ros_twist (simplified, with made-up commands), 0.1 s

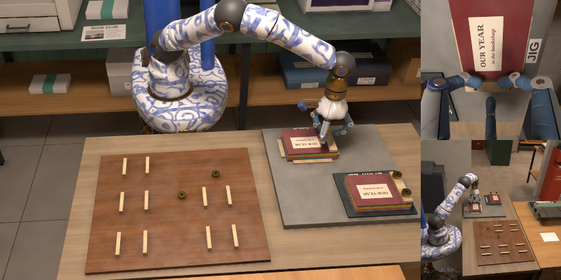R 398 449 71, 1 0 -100, -81 59 -1, 35, tips 0 -25 131, 20 9 131, -25 14 132. Base. Camera 1400 -70 995, -74 12 -66, 16 99 0

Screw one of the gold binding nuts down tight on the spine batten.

twist: {linear: {x: 0.026, y: -0.192, z: 0.102}, angular: {x: 0.43, y: -0.42, z: 0.25}}
gripper: {position: 0.040}
thumb: {thumb_x: 0.000, thumb_y: 0.000, thumb_z: 0.000}
index: {index_x: 0.000, index_y: 0.000, index_z: 0.000}
middle: {middle_x: 0.009, middle_y: 0.002, middle_z: 0.002}
cmd_vel: {linear: {x: 0.000, y: 0.000}, angular: {z: 0.00}}
